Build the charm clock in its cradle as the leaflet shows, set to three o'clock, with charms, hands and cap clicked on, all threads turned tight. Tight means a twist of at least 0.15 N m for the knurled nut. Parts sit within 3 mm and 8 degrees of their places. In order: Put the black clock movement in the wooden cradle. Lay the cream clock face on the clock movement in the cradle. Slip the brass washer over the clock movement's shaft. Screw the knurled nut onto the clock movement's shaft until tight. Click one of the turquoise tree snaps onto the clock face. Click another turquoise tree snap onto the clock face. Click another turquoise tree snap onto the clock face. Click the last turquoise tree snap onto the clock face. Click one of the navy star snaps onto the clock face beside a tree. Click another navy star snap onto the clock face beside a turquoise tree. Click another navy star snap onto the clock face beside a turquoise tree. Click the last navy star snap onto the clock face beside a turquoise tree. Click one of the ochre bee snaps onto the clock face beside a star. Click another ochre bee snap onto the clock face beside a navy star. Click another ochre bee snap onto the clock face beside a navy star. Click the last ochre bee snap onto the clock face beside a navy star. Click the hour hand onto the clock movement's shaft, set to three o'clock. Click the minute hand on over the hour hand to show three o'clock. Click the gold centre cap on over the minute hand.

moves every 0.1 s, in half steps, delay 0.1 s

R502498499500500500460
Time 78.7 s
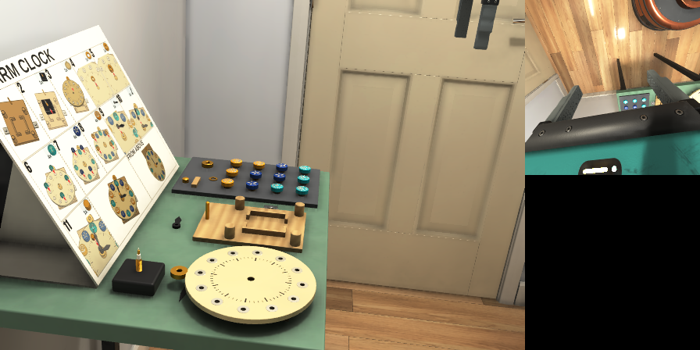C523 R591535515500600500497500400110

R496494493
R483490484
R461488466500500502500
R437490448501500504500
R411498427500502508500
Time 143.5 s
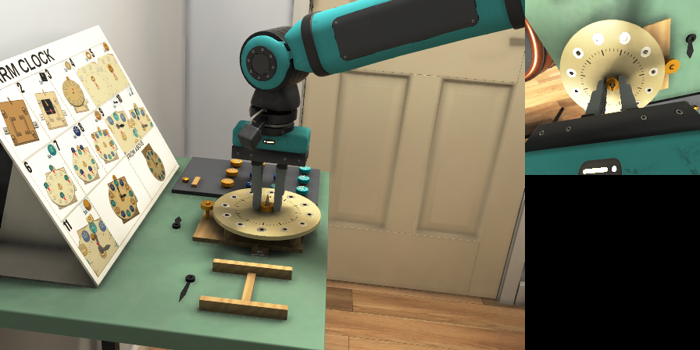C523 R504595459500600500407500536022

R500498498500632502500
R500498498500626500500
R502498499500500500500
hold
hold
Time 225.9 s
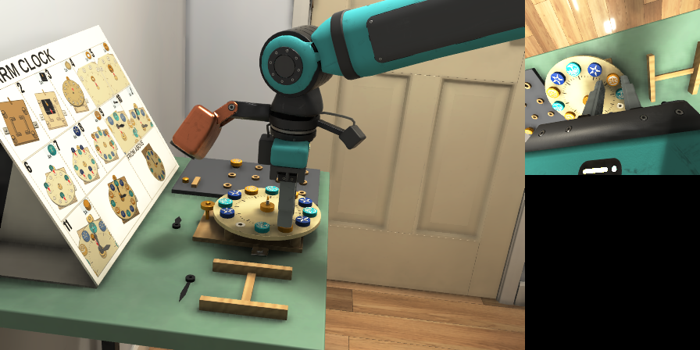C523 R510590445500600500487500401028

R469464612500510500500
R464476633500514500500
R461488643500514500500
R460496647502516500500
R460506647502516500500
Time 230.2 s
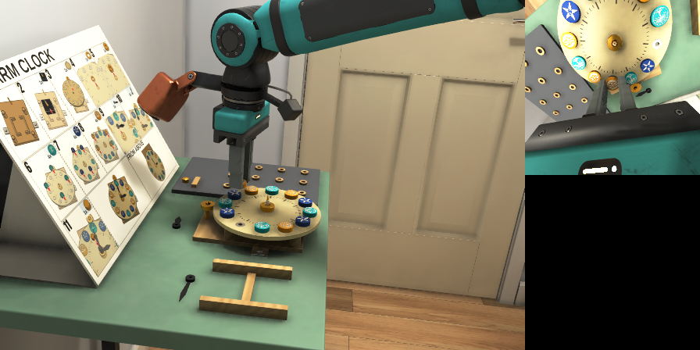C523 R493589461500600501463501407019

R507512411
R505512435
R504510458500500502500
hold
hold
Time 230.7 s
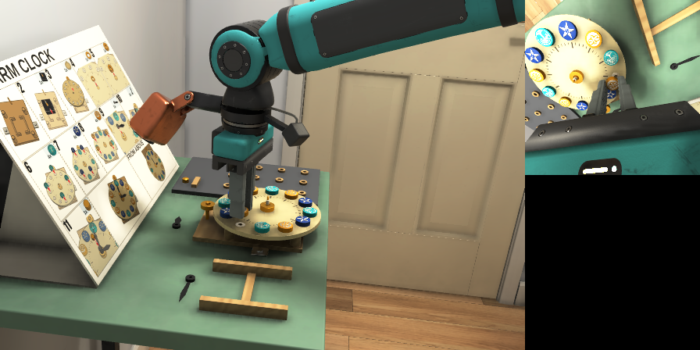C523 R494592446500600500463500407019

hold
hold
hold
R500502498
R502506499
R502510499
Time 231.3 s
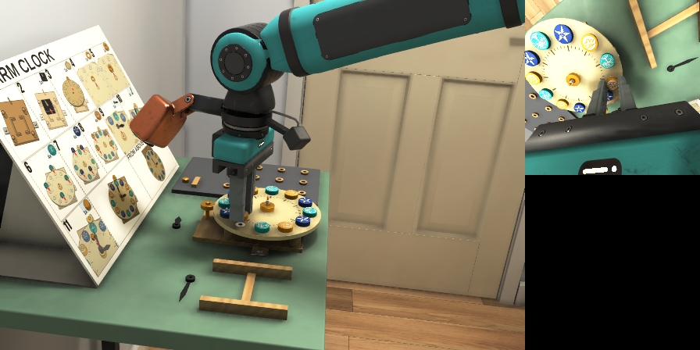C523 R494593445500600500463500407019

R502510499
R500512498
R500514498
R500516498
R502516499
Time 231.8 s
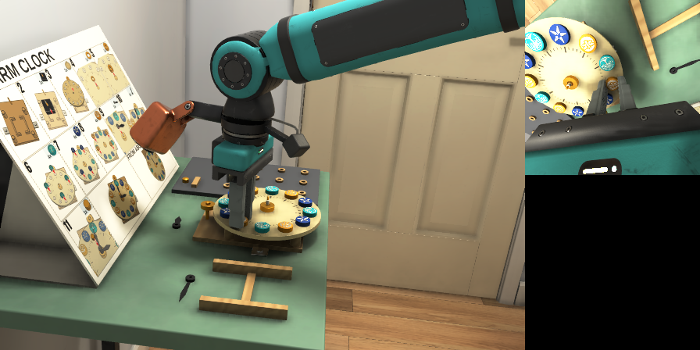C523 R494595445499600500463500407019

R502516499
hold
R502506499
R502500499
R502498499
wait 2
R502498499500500500510
R502498499500500500509
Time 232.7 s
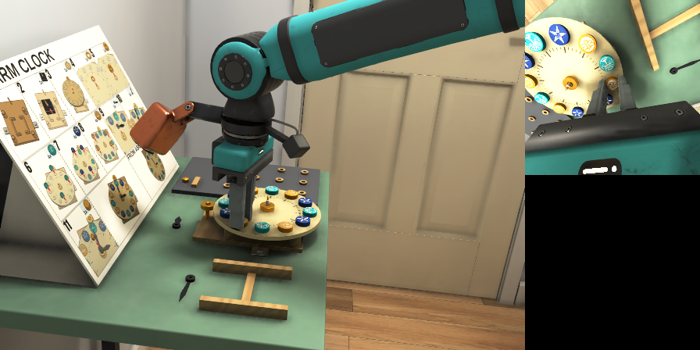C523 R494595445499600500463500407021

hold
hold
R500494498
R496482499500498500500
R491470502500490500500
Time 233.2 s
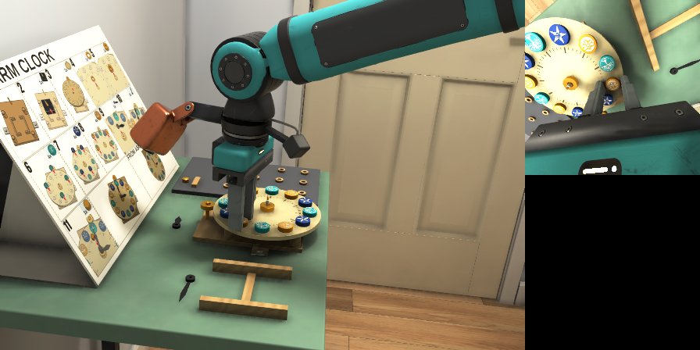C523 R494595445499600500463500407028

R478466507500466500500
R466472512502440500500
R455484516500422500500
R452494519500416500500
R450502519500414500500
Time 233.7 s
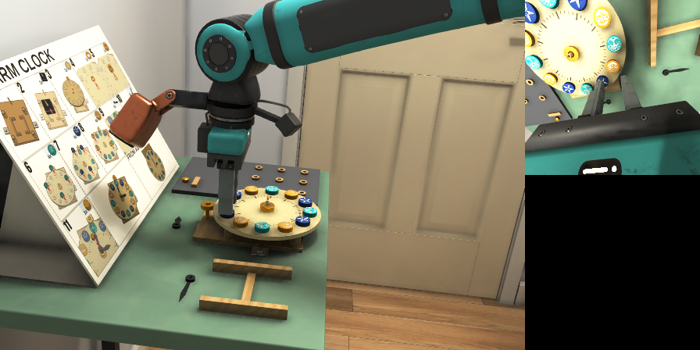C523 R487590448500600500503500400028

R452506519500414500500
R453508517500414500500
R453512517500414500500
R453516515500414500500
R455520516500414500500
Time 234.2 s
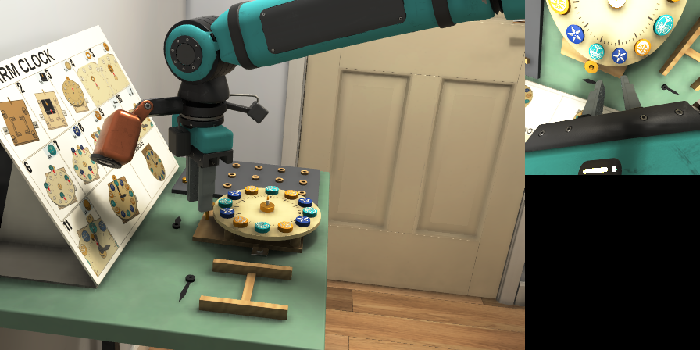C523 R476593452500600500563500422028

R457524516500414500500
R461526515500418500500
R471530509502442500500
R485528504
R494520501
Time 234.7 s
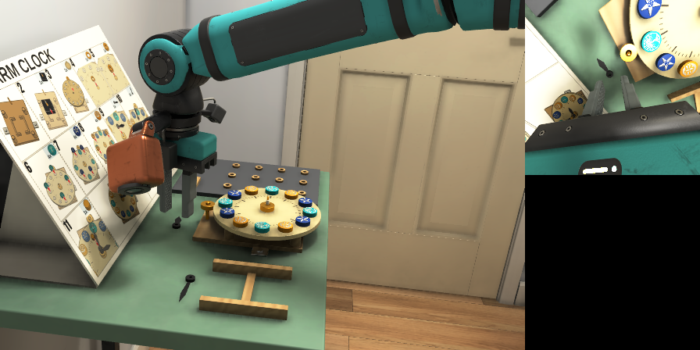C523 R469599455500600500593500463028

hold
hold
hold
R502504499500500500494
R502512499
R502520499
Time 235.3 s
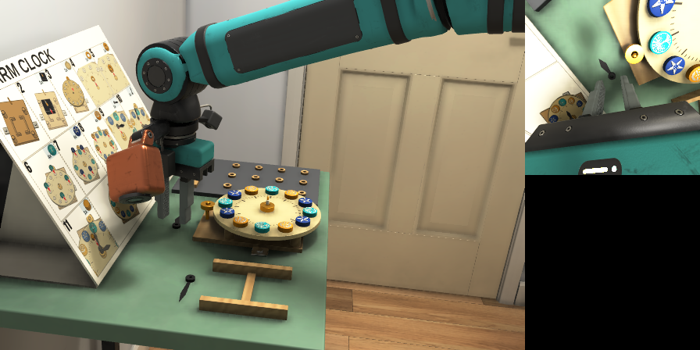C523 R468601455500600500593500463022

R502520499
R502514499
hold
hold
hold
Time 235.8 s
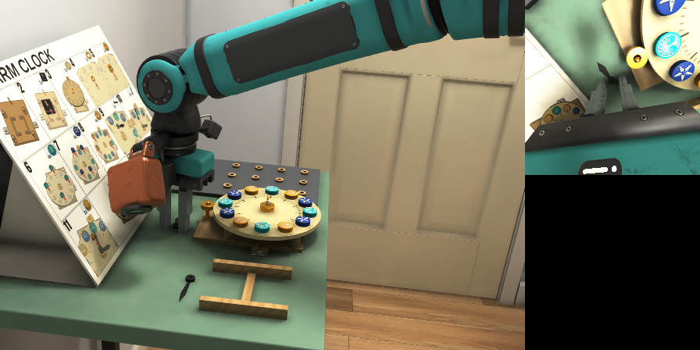C523 R469604455500600500593500463022

R500496498500500500497
R500496498500500500496
hold
R502498499500500500497
hold
R502498499500500500497
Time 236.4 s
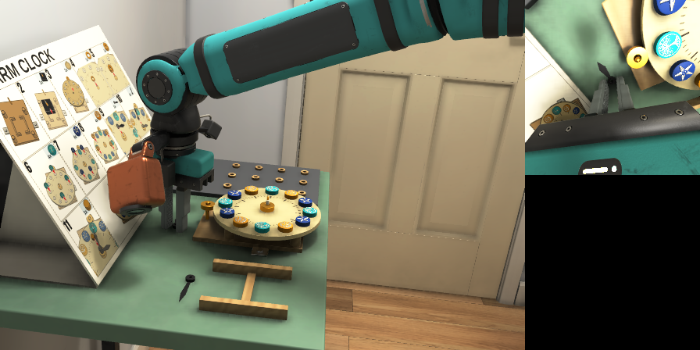C523 R469604455500600500593500463015

hold
R500496498500500500497
hold
hold
R502498499500500502496
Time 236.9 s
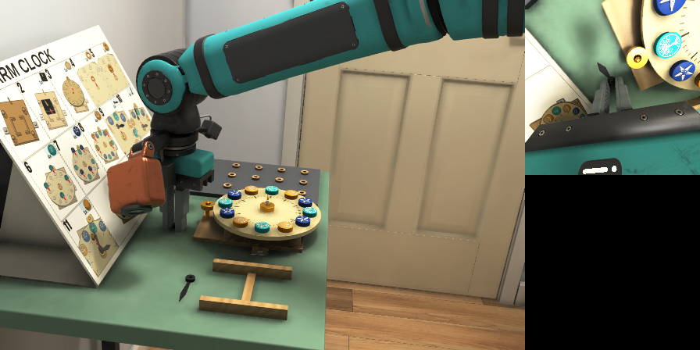C523 R468604455500600500593500463011

R502498499500500502509
hold
hold
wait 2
R502496499500500500492
R502494499
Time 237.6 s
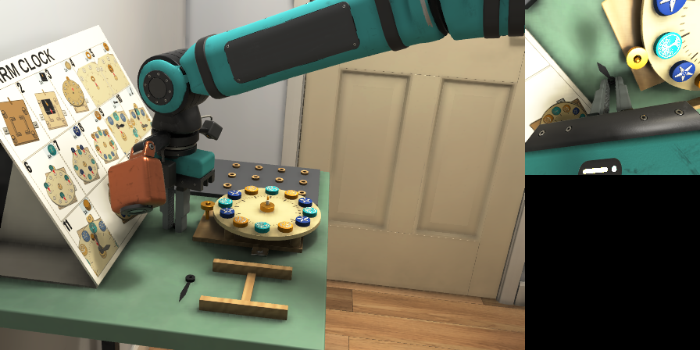C523 R469605455500600500593500463012

R502480499
R504462499
R520442501500502500500
R543430502500504500500
R578426502500508500500
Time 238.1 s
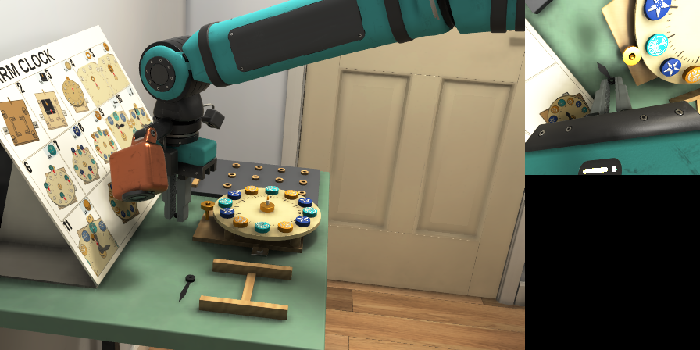C523 R471597455500600500592500462011

R606430503502512499500
R620442505502514499500
R620458505500512498500
R604476505500510500500
R588490503500508500500
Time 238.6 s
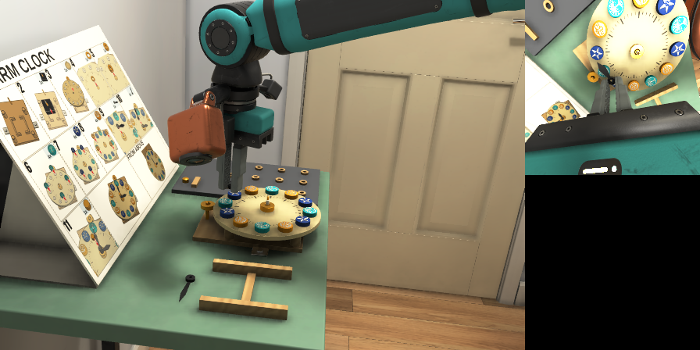C523 R494586457500600500589500454011

R565502502
R548508499500504498500
R527508498
hold
hold
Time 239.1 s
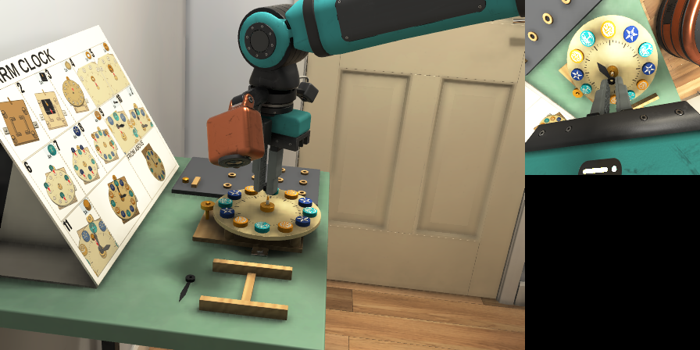C523 R504587457500600500588500452011

R502498499
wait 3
R502498499
R502502499
R502506499
R500510498
R500510498
R500510498
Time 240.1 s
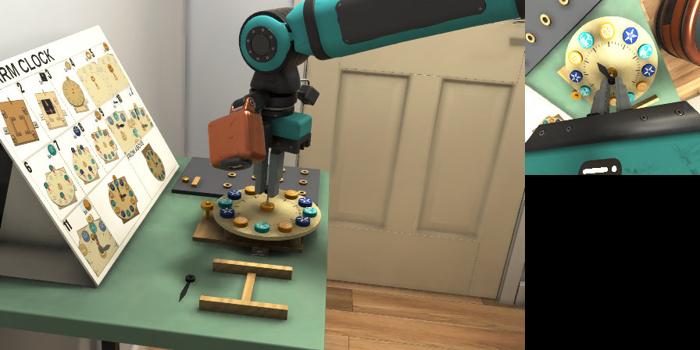C523 R504589457500600500588500452011

R502510499
R502512499
R502512499
R500510498
R500510498
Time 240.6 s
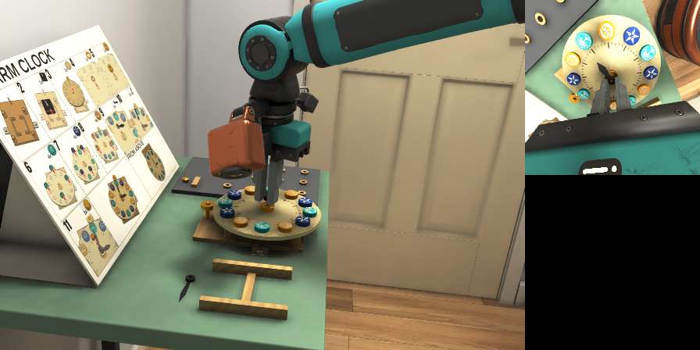C523 R504592457500600500588500452011

R500510498
R502512499
R502514499
R502518499
R502520499
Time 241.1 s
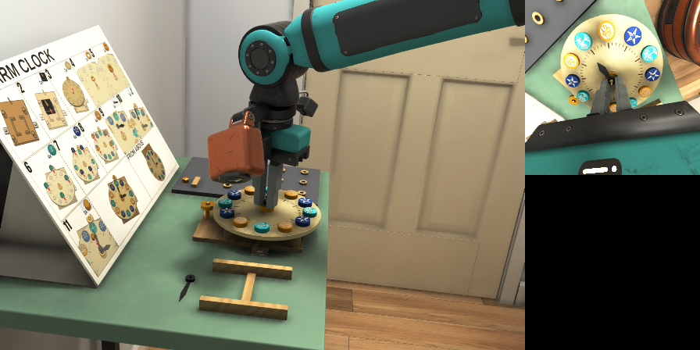C523 R504593457500600501588500452011

hold
R502514499
R502510499
R502504499
R502500499
R502498499
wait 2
R502498499500500500511
hold
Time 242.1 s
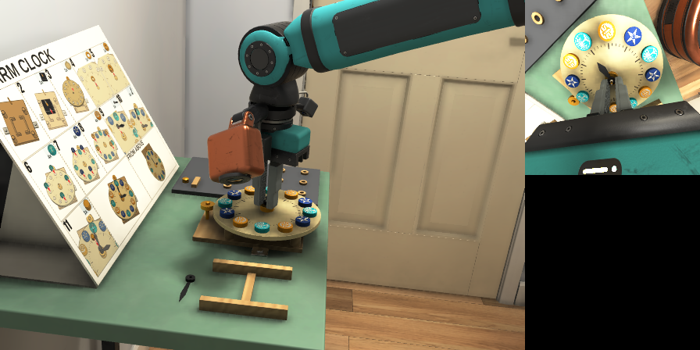C523 R504593457500600500588500452011

hold
hold
R500490498
R500472498
R490460481
R473462452500502500500
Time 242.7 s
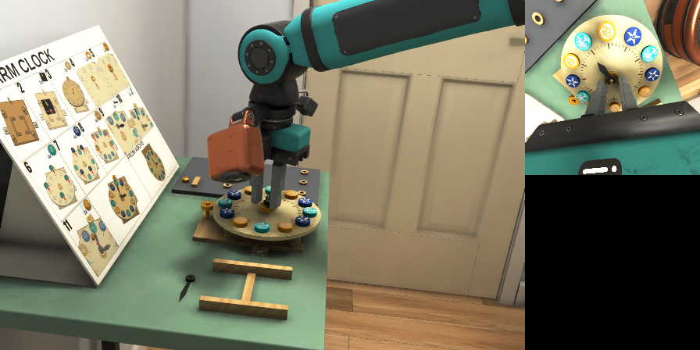C523 R504591457500600500588500452022

R448480417500504502500
R430504390
R423524378500504500500
R424538379500504500500
R431544393
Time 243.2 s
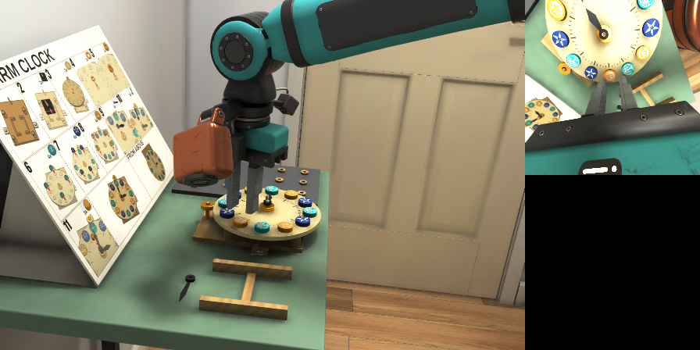C523 R491590438501600500586500450022

R444544410500504502500
R455538429
R469534449
R479522466
R492512484
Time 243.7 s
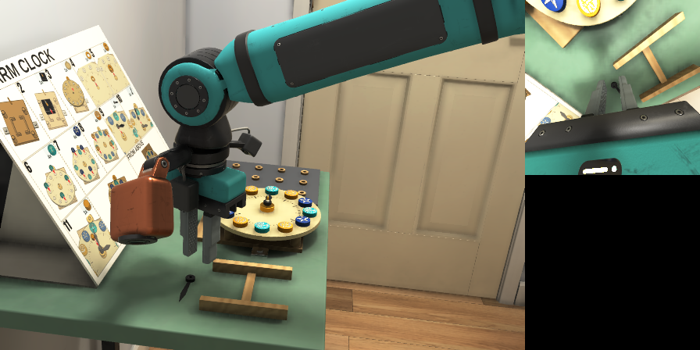C523 R480599422500600501585500448022

hold
hold
hold
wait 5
R502506500500498500500
R502514500
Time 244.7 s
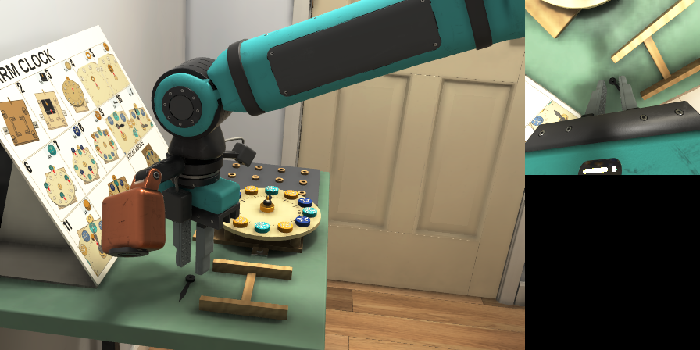C523 R480600421500600500585500448022

R502522500500496500500
R500522500
R500514500
hold
hold
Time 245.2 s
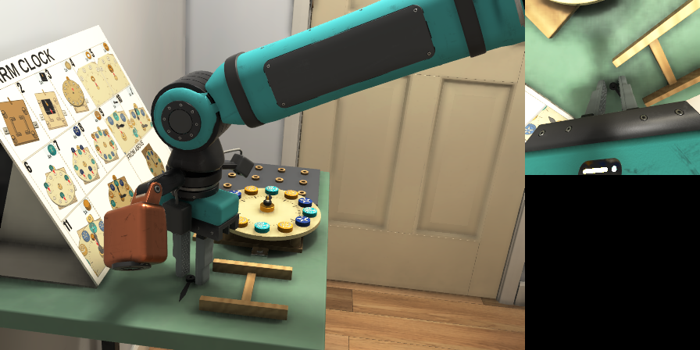C523 R479605421500600500586500449022

R502498499
R502498499
R502498499500500500497
R502498499500500500496
hold
R502498499500500500497
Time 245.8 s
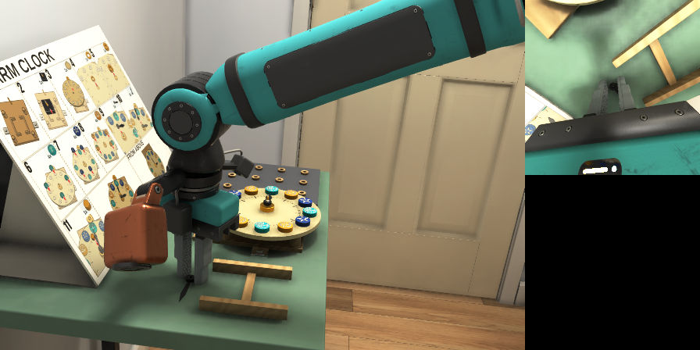C523 R480605421500600500586500449018

hold
R500498500500500500497
hold
R500498500500500502497
hold
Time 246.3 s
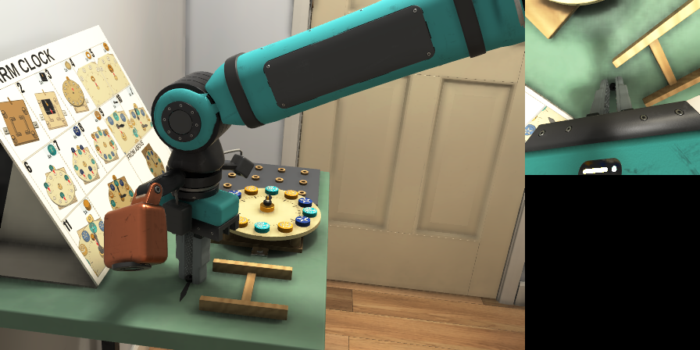C523 R479605421500600500586500449012

hold
R502498499
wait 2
R502498499500500500495
R502494499
R502480499
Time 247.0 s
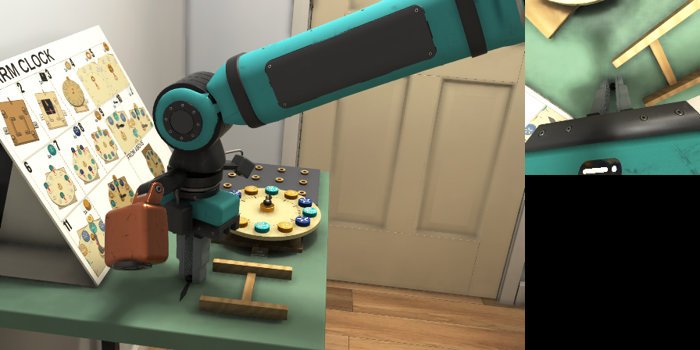C523 R480605421500600500586500449011

R503464503500504500500
R516456520500522500500
R531458542500544500500
R545464560500568500500
R549466568500580500500
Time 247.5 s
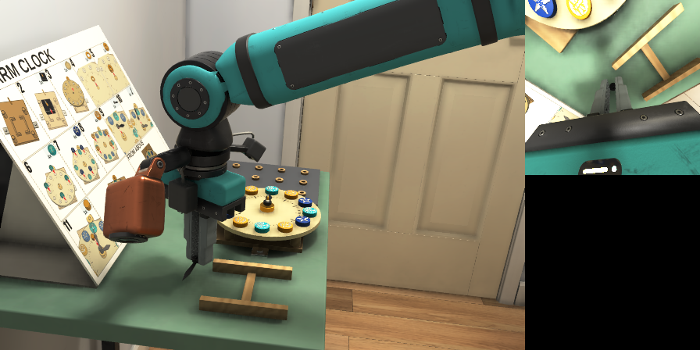C523 R483597427500600499574500432011

R550466566500586498500
R550468566500588498500
R549468568502588499500
R551470568502588500500
R551472568502588500500
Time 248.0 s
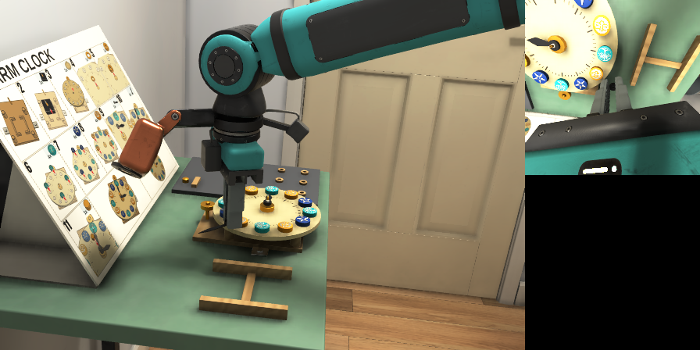C523 R494591441500600499517499402011

R551476568502588500500
R550480566500586498500
R547482561500578498500
R539490551500558498500
R530496538502536499500
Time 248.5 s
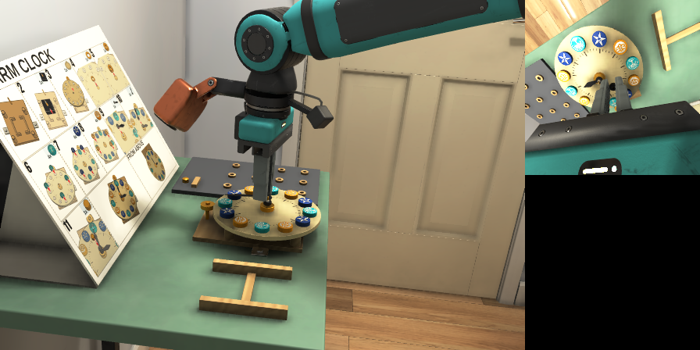C523 R504587455500600499458499409011

R518500521
R508500508502506500500
hold
hold
hold
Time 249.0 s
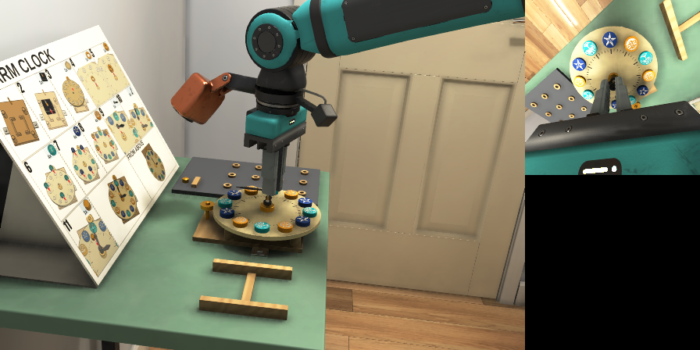C523 R506588458500600500451500413011

R500498498
R500502498
R500506498
R500508498
R500508498
R500510498
R502510499
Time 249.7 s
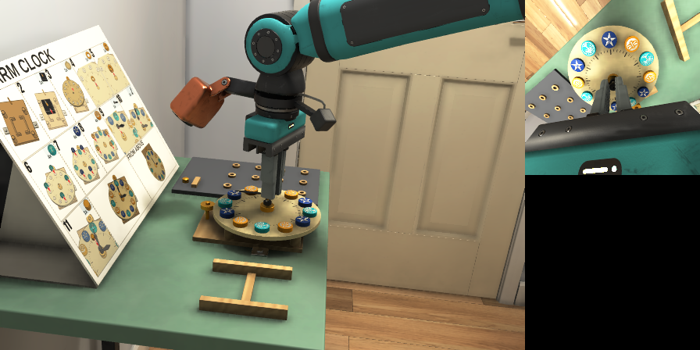C523 R506590458500600500452500413011

R502508499
R502508499
R502510499
R502510499
R503514497
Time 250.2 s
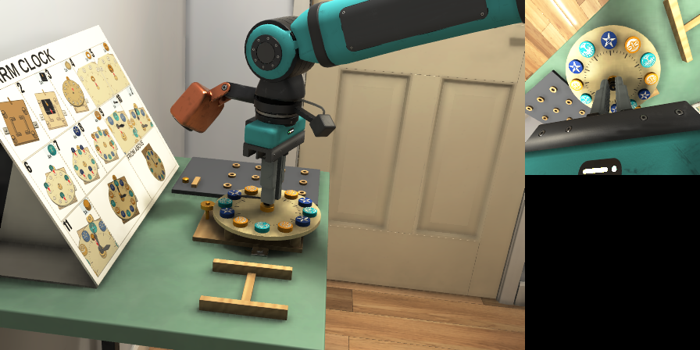C523 R506591458500600500452500413011

R503518497
hold
hold
R502512499
R502506499
R502502499
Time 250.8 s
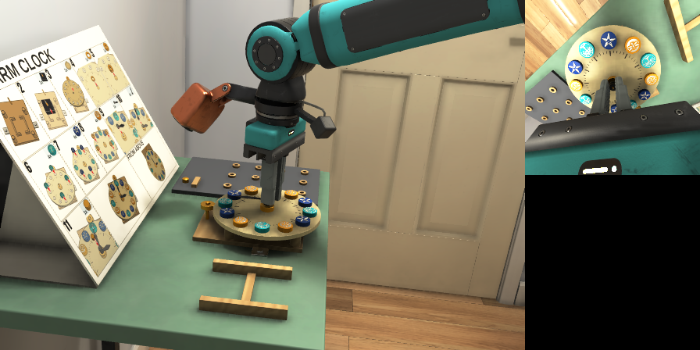C523 R506592458500600500452500413011

R502498499
hold
hold
R502498499500500500511
hold
hold
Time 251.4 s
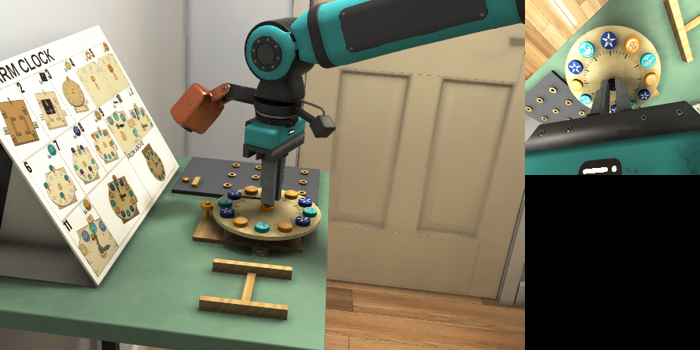C523 R506592458500600500452500413022

hold
hold
R500484498
R500468500
R481464518503498505500
R457474543506496510500
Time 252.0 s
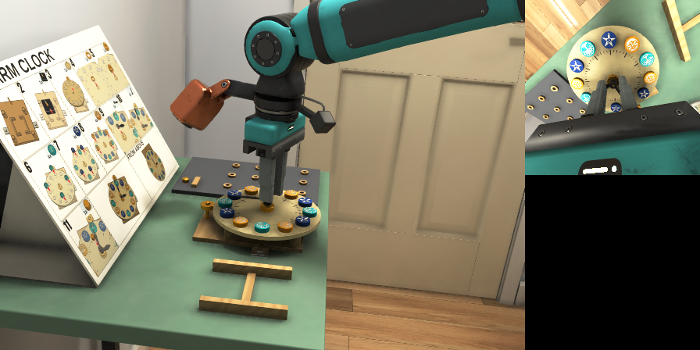C523 R505588458500600500452500412022

R427494573510494519500
R405510594512492526500
R396520605515490530500
R394526608517490533500
R399528601517490533500
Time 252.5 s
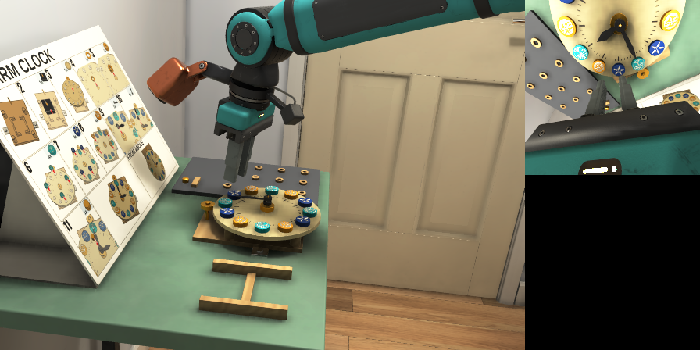C523 R486590477483598508457499410022

R407528595515490530500
R421524580514492528500
R433522566511492523500
R451516550508496516500
R464512537
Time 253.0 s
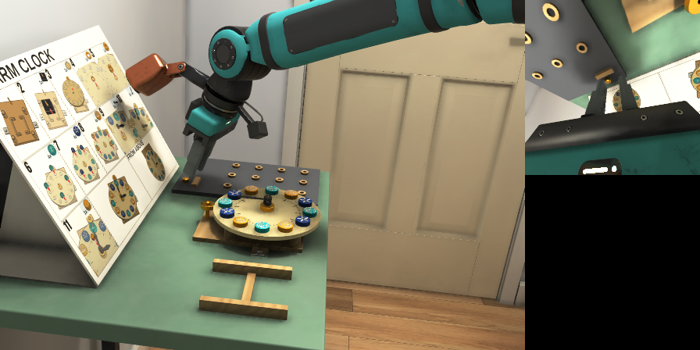C523 R469596494464592514463500407022

R478506521503500505500
hold
hold
hold
hold
R500504498
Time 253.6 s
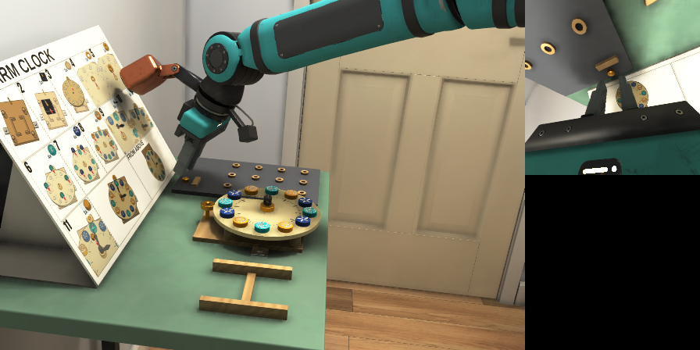C523 R466597497463592515463500407022

R500512498
R500520498
R502522499
R502516499
hold
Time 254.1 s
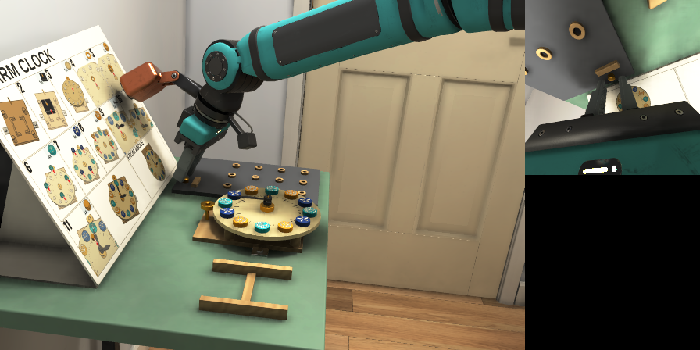C523 R466601497463591515463500407022

hold
hold
R500496498500498502497
hold
R502496499500500500497
hold
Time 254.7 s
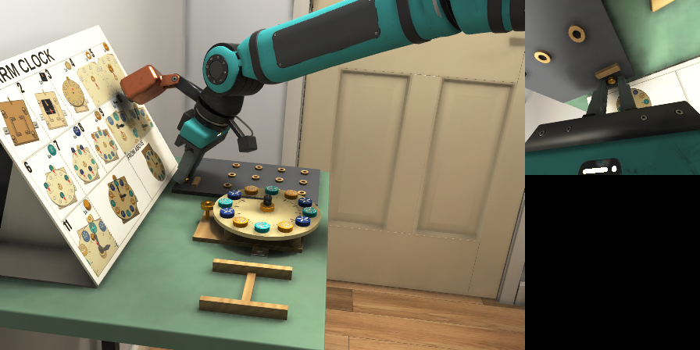C523 R466601497462591515464500407016

R502498499500500500497
hold
R500498498500500500497
hold
hold
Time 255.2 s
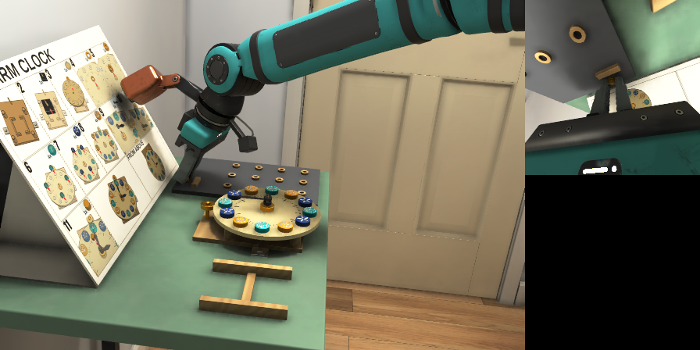C523 R466602497462591515463500407011

R502496499
hold
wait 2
R500496498500500500495
R500494498
R500480498
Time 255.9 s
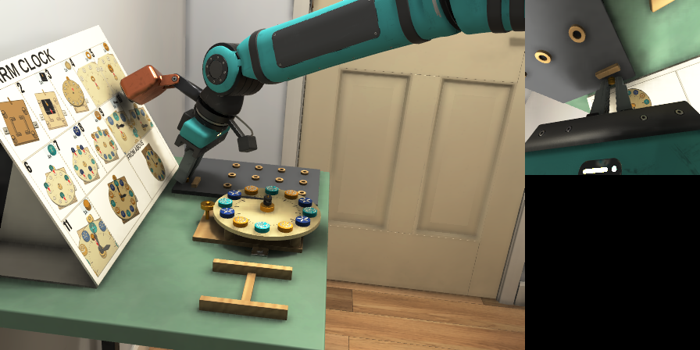C523 R466601497463592515463500407011

R506466493
R525456475
R549456450
R574456423
R591458407
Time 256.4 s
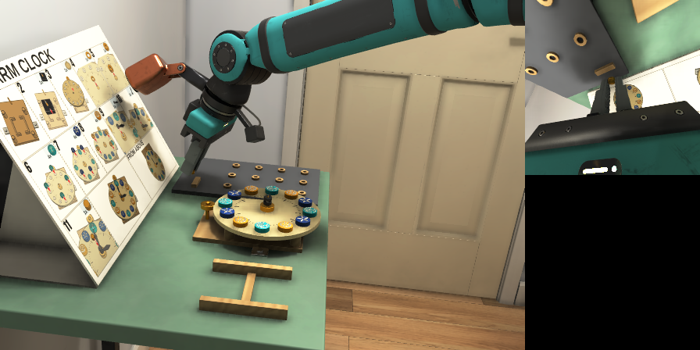C523 R472594490462591515463500407011

R599458398
R601462397
R596468400
R588474408
R577482422
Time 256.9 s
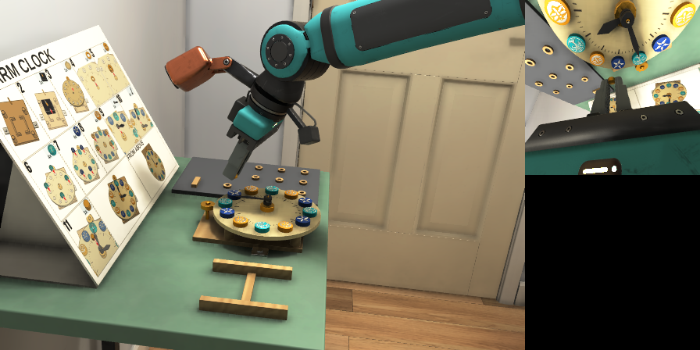C523 R493587469462591515463500407011

R563488435
R549496450
R536500463
R522500479
hold
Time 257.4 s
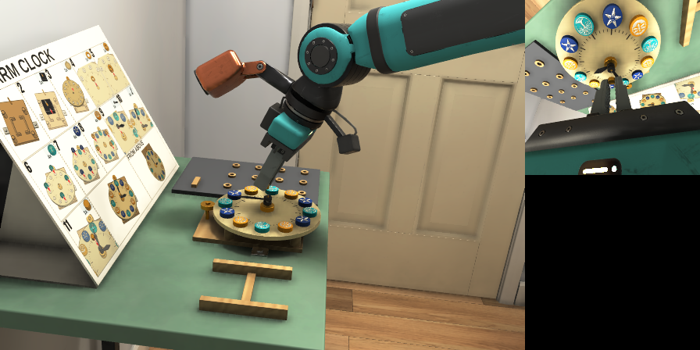C523 R503586459462591515463500407011

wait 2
R500498498
R500502498
R500506498
R500510500
R502510500
